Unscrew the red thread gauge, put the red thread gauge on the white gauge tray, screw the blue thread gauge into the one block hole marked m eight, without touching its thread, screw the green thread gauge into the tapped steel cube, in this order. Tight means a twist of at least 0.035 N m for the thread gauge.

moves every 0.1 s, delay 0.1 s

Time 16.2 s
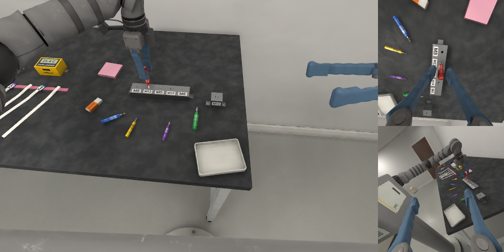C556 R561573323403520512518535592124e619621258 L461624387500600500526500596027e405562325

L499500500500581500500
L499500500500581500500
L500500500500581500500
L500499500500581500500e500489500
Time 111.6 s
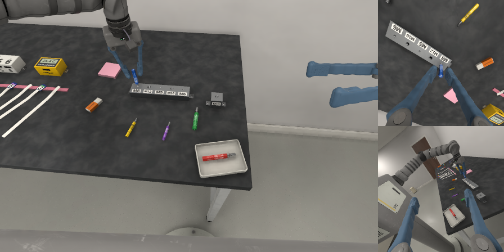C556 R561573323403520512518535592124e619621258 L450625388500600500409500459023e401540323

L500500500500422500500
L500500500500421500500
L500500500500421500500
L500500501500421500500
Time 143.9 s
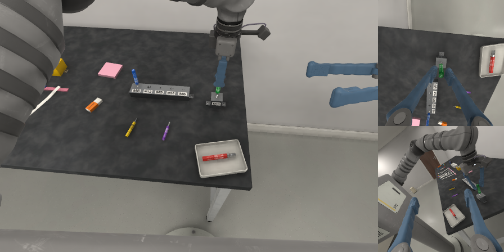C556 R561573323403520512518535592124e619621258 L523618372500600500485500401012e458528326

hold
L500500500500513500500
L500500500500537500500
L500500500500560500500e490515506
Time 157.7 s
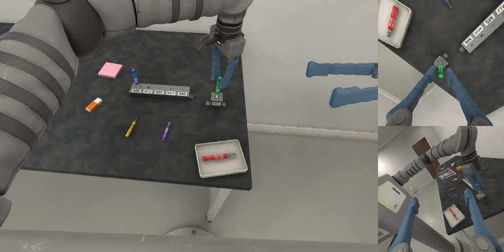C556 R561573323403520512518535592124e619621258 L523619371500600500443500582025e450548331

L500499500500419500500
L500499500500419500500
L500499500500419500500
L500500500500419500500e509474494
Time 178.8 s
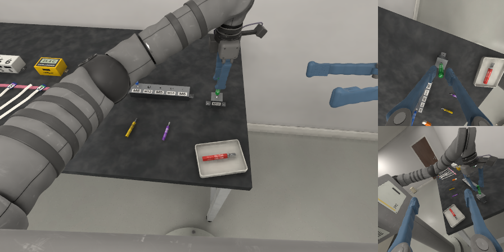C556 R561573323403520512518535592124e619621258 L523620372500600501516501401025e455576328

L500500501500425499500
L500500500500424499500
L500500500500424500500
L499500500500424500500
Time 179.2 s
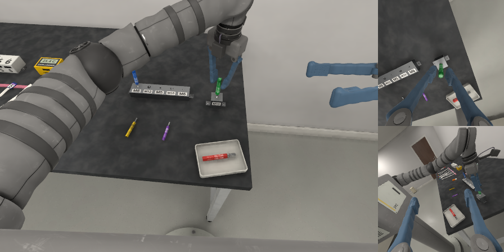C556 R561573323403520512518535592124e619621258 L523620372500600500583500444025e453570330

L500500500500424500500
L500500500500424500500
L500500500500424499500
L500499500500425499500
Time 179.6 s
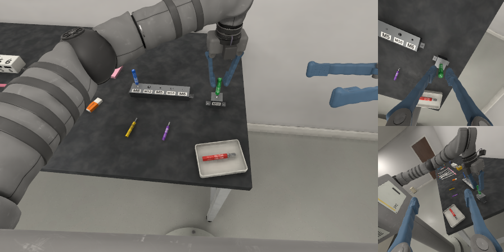C556 R561573323403520512518535592124e619621258 L523620372499600500597500524025e451564331

L500499500500425499500
L500500500499424500500
L500500500499424500500
L500500500499424500500
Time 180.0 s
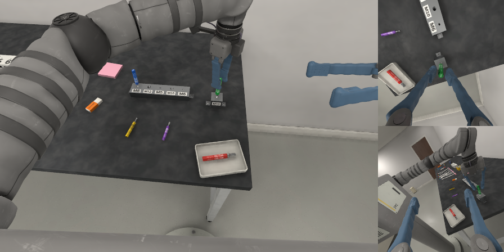C556 R561573323403520512518535592124e619621258 L523620371500600500548500588025e450558331

L500500500500424500500
L500499501500424500500
L500500500500424500500
L500499500500437500475
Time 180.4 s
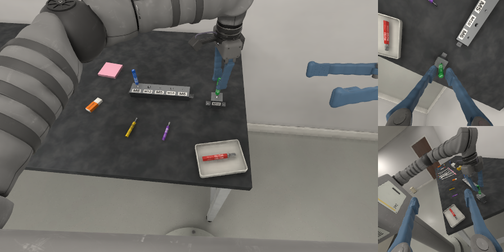C556 R561573323403520512518535592124e619621258 L523620372500600500466500594025e450551331

L499500500500459500500
hold
hold
L500500500
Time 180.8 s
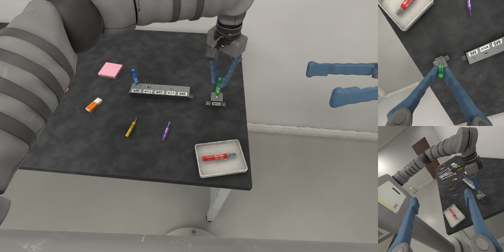C556 R561573323403520512518535592124e619621258 L523620372500600500422500562012e451547331

hold
L500500500500513500500
L500500500500535500500
L500500500500555500500
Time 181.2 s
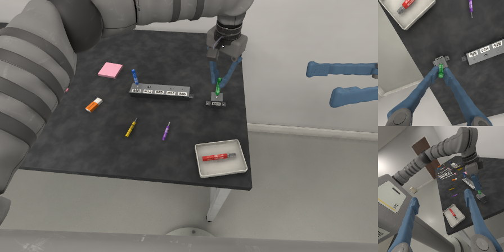C556 R561573323403520512518535592124e619621258 L523620372500600500422500563011e451547331

L500500500500568500500
L500500500500573500500
L500500500500575500500
L500500500500575500500
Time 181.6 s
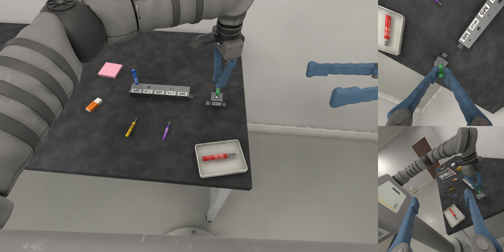C556 R561573323403520512518535592124e619621258 L523620371500600500478500597011e450553331

L500500500500575500500
L500500500499575500500
L500500500499576500500
L500500500500576500500
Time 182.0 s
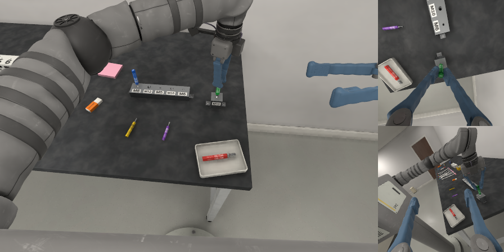C556 R561573323403520512518535592124e619621258 L523620371500600500557500582011e450560331

L500500500500576500500
L500500500500575500500
L500500500500575500500
L500500500500575499500
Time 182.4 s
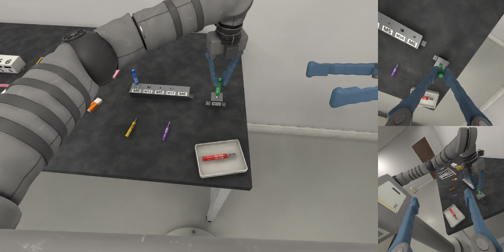C556 R561573323403520512518535592124e619621258 L523620371499600500599501513011e452566330

L500500500500576500500
L500500500500572500500
L500500500500566500500
L500500500499556500500
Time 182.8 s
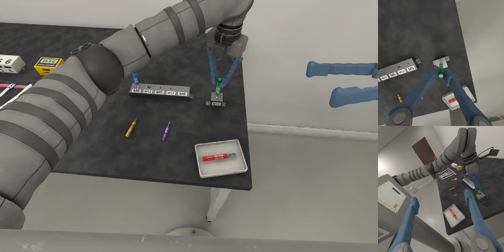C556 R561573323403520512518535592124e619621258 L523620371500600501576501436011e453572329

L500500500499547500500
L500500500500541500500
L500500500500537500500
L500500500500536500500
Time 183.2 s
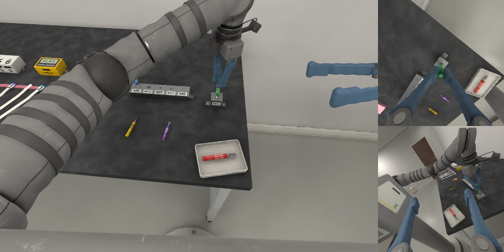C556 R561573323403520512518535592124e619621258 L523620372500600500529500404011e455575328

L500500500500535500500
L500500500500531500500
hold
hold
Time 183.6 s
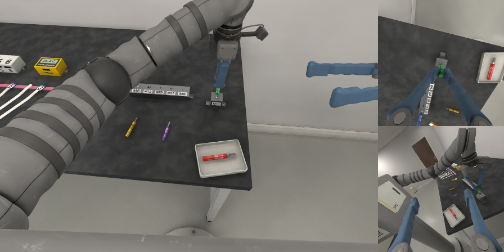C556 R561573323403520512518535592124e619621258 L523620372500600500492500400012e456578327

L500500500500504500500
hold
hold
hold
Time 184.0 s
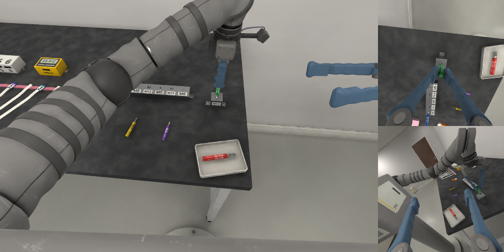C556 R561573323403520512518535592124e619621258 L523620372500600500484500401012e456578327

L500500500500501500519
hold
hold
hold
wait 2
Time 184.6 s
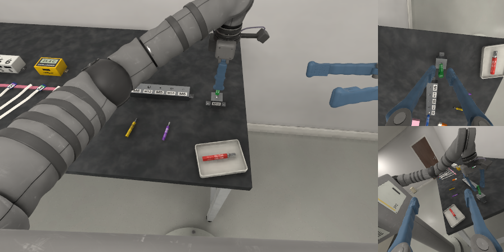C556 R561573323403520512518535592124e619621258 L523620372500600500483500401031e456578327

L500495500
L500486500
L500471500
L500457500
L500451501
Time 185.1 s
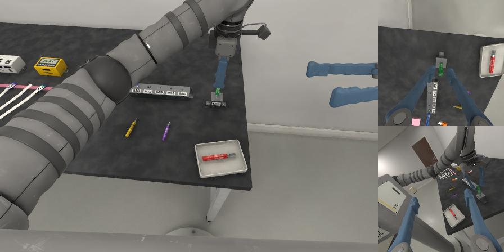C556 R561573323403520512518535592124e619621258 L523617371500600500483500401031e456576328

L499455500
L499467500
L500481500
L500491500
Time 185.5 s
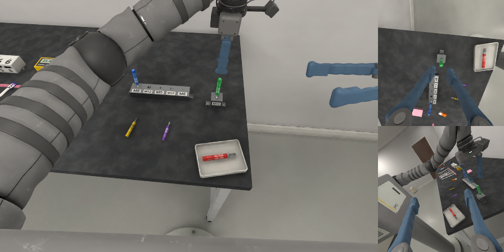C556 R561573323403520512518535592124e619621258 L523603372500600501483501401031e456565330

hold
hold
hold
hold
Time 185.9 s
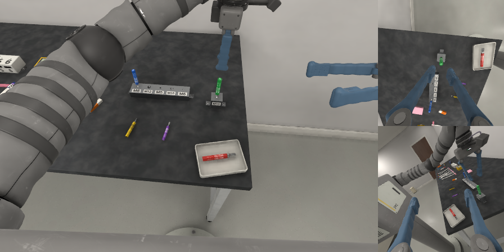C556 R561573323403520512518535592124e619621258 L523600372500600500483500401031e456563330

hold
hold
hold
hold
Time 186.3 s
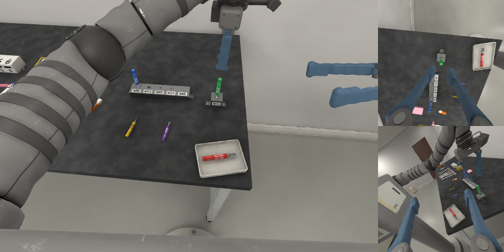C556 R561573323403520512518535592124e619621258 L523600372500600500483500401031e456563330

hold
hold
hold
hold
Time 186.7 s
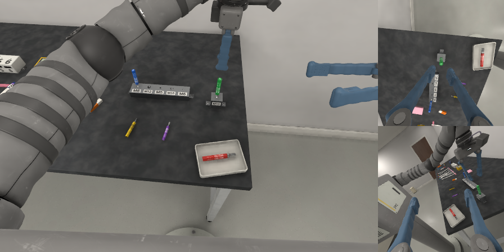C556 R561573323403520512518535592124e619621258 L523600372500600500483500401031e456563330

done
